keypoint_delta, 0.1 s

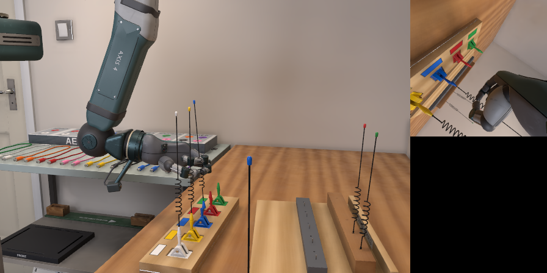R -3 214 741, 69 19 -70, 71 2 70, 0, tips 18 34 107, 19 53 108, 7 45 63. Base. Camera 342, 0 19 98, 100 1 0

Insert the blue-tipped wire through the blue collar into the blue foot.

R500498501497502497503503503t501509495i503490493m500500500 B500500500
